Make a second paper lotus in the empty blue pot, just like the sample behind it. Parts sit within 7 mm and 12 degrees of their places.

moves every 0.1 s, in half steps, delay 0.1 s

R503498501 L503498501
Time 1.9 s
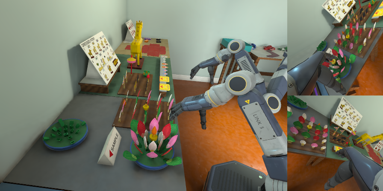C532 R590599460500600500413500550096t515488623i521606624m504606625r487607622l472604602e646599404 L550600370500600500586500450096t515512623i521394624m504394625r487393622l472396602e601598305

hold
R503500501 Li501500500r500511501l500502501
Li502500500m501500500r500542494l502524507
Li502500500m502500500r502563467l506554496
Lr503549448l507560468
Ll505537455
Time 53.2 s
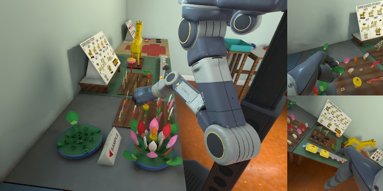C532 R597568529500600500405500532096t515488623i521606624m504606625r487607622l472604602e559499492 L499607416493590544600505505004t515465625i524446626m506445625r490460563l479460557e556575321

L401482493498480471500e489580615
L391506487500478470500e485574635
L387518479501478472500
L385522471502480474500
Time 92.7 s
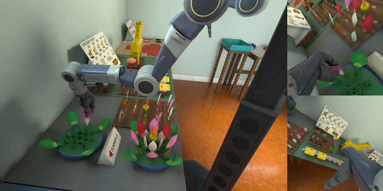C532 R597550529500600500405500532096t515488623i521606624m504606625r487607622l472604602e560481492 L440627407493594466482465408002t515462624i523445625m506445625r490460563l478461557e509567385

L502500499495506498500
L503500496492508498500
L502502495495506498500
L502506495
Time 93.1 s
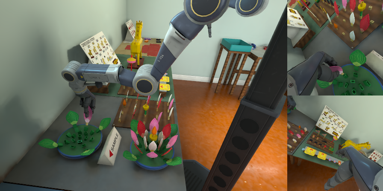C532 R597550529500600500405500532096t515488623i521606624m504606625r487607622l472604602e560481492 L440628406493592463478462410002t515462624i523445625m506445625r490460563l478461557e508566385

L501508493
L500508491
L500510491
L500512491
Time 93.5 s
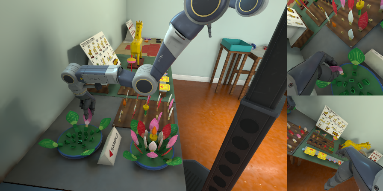C532 R597550528500600500405500532096t515488623i521606624m504606625r487607622l472604602e560481492 L440630405493592462478462410002t515462624i523445625m506445625r490460563l478461557e508566384

L501510493
L502508495
L500504496
L501500497
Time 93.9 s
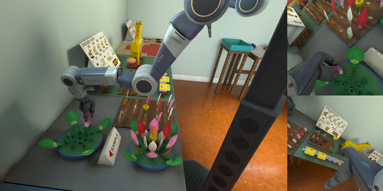C532 R597550528500600500405500532096t515488623i521606624m504606625r487607622l472604602e560481492 L440632404493592462478462410002t515462624i523445625m506445625r490460563l478461557e508566384

hold
hold
Lt499498500r500500499
Lt500499500i500501500r500500499
Lt500501500i500499500m500499500r500500501
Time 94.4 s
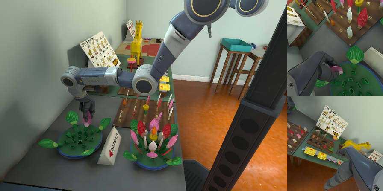C532 R597550528500600500405500532096t515488623i521606624m504606625r487607622l472604602e560481492 L440632404493592462478462410002t514462625i523445625m506445625r490460562l478461557e508566384

Lt500502500i500498500m500497500r500500501
Lt500504500i500496500m500496500
Lt500505500i500494500m500494500
Lt501506500i500493500m500494500r500500501l500500502
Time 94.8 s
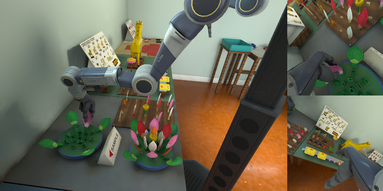C532 R597550528500600500405500532096t515488623i521606624m504606625r487607622l472604602e560481492 L440632404493592462478462410010t514466625i523441625m506441625r490460563l478461557e508566384

Lm500495500r500500502
Lr500500502
Lr500500502l501500501
hold
L504492503
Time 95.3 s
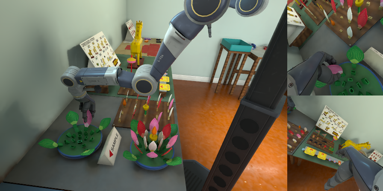C532 R597550528500600500405500532096t515488623i521606624m504606625r487607622l472604602e560481492 L440632404493592462478462410019t515470625i523436625m506436625r490460566l479461559e508566384

L504482507
L505466513
L506452520
L508444523500498500500
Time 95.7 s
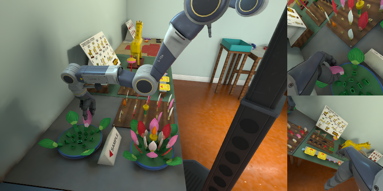C532 R597550528500600500405500532096t515488623i521606624m504606625r487607622l472604602e560481492 L440627406493592463478462410019t515470625i523436625m506436625r490460566l479461559e508566385

L511442526500496500500
L521448536504486500500
L535458549508472498500
L551476566511456499500
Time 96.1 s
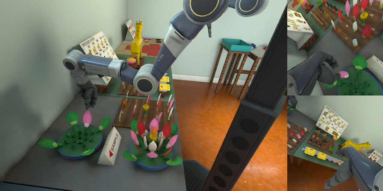C532 R597550528500600500405500532096t515488623i521606624m504606625r487607622l472604602e560481492 L445614415497594465488465407019t515470625i523436625m506436625r490460566l479461559e512567387

L563494580514444501500
L568502582517436502500
L568502577520432503500
L567502566520432508500
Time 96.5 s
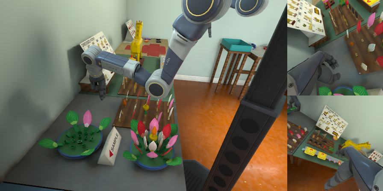C532 R597550529500600500405500532096t515488623i521606624m504606625r487607622l472604602e560481492 L460614434509597478533476408019t515470625i523436625m506436625r490460566l479461559e528573385

L564504552519432510500
L565506533518432513500
L567506514517434516500
L568506491517438518500
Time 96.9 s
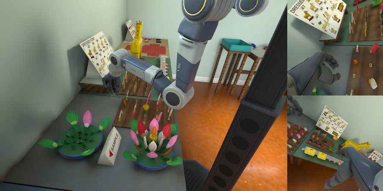C532 R597550529500600500405500532096t515488623i521606624m504606625r487607622l472604602e560481492 L472615442507600493571491430019t515470625i523436625m506436625r490460566l479461559e543576371

L567506473516442521500
L571508451513444525500
L574508431512446527500
L570512420511454528500
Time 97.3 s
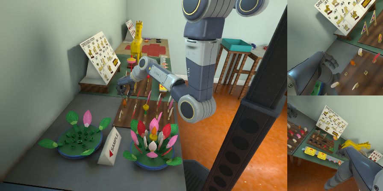C532 R598550529500600500405500532096t515488623i521606624m504606625r487607622l472604602e560481492 L487616435489599503593511466019t515470625i523436625m506436625r490460566l479461559e551572349

L561516418507464526500e509472427
L539528436503474519500
L515544460500486509500
L497554481500494500500
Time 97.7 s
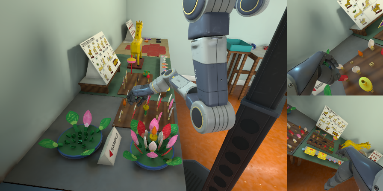C532 R598550528500600500405500532096t515488623i521606624m504606625r487607622l472604602e559481492 L498621420472596504595529489019t515470625i523436625m506436625r490460566l479461559e552568338

L487556493500496496500
L484552500499498494500
L487546500
L492534498
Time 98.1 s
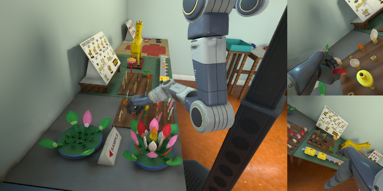C532 R597550529500600500405500532096t515488623i521606624m504606625r487607622l472604602e559481492 L495633419474597503596526491019t515470625i523436625m506436625r490460566l479461559e552569341

L496518497
L499508498
hold
hold
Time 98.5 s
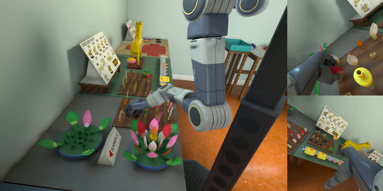C532 R597550529500600500405500532096t515488623i521606624m504606625r487607622l472604602e560481492 L494637419475597503596526491019t515470625i523436625m506436625r490460566l479461559e552570342

Lt500497500i500502500m500501500
Lt500494500i500505500m500505500
hold
Lt500495500i500505500m500505500
Lt500495500i500505500m500505500
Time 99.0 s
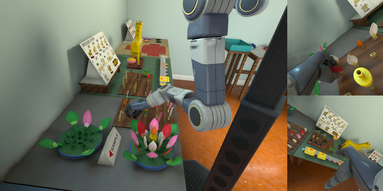C532 R597550529500600500405500532096t515488623i521606624m504606625r487607622l472604602e560481492 L494637419475597503596526491009t515465625i523441625m506440625r490460566l479461559e552570342

Lt500495500i500505500m500505500
Lt500495500i500506500m500505500
Lt500498500i500503500m500501500
Lt500495498i500502499m500501499r500500499l500500499
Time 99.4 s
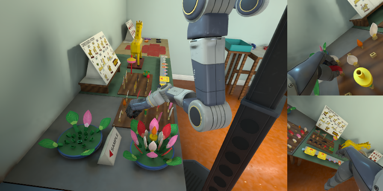C532 R597550529500600500405500532096t515488623i521606624m504606625r487607622l472604602e560481492 L494637419474597503596526491002t515462625i524445626m506445626r490460566l479461559e552570342

Lr500500498l500500498
L499500498r500500497
hold
hold
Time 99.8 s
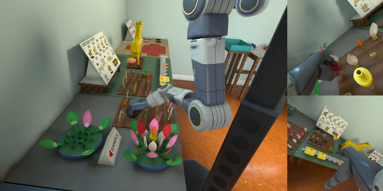C532 R597550529500600500405500532096t515488623i521606624m504606625r487607622l472604602e560481492 L494637419475597503596526491001t515461625i524445626m506444625r490460563l479461557e552570342

L501494497
L501488497
L500476500
L500460500499500498500
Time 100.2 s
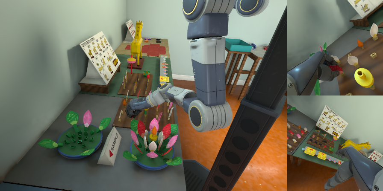C532 R597550529500600500405500532096t515488623i521606624m504606625r487607622l472604602e560481492 L494635419474597503596526491001t515461625i524445626m506444625r490460563l479461557e552569341

L489444508500502496500
L472430519500504491500
L450428533497510486500
L429436545497514481500
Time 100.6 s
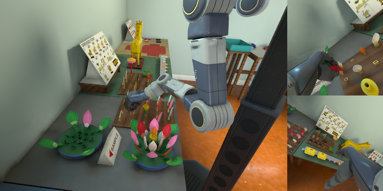C532 R598550528500600500405500532096t515488623i521606624m504606625r487607622l472604602e560481492 L490622422480598503597520488001t515461625i524445626m506444625r490460563l479461557e553571345

L411450545495520478500
L398464538494526476500
L391474524494530476500
L386480506492534477500
